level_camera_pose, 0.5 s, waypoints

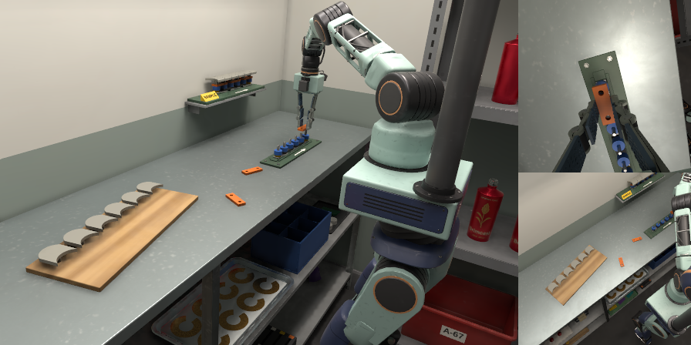R 196 441 1577, 0 100 0, 86 0 -52, 23. Base. Camera 531, 2 38 92, 100 -6 0
R549610644500600500586500448023 B500500500

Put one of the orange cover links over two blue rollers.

R549612644499600500586500449011
